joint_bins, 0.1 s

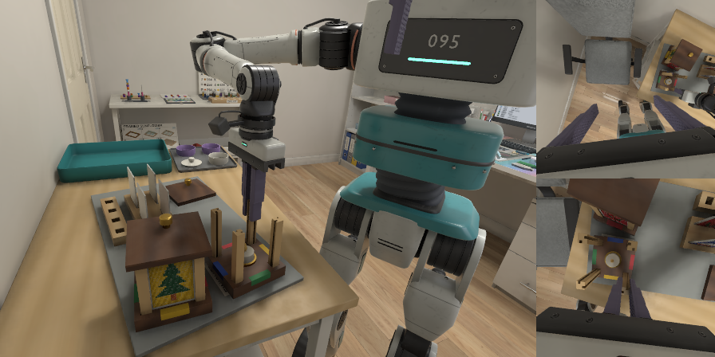R joints 76 62 -90 126 -103 84 84, 351 -243 110, 0 0 -100, -33 -94 0, 15. L joints 132 16 -103 78 -50 98 -120, 437 60 442, 0 0 -100, 0 -100 0, 128. Torso joints 399. Base. Camera 785 76 428, -76 -50 -40, -57 82 7

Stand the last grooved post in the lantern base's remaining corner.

128 128 128 128 128 128 128 64 128 128 128 128 128 128 128 255 128 128 128 128
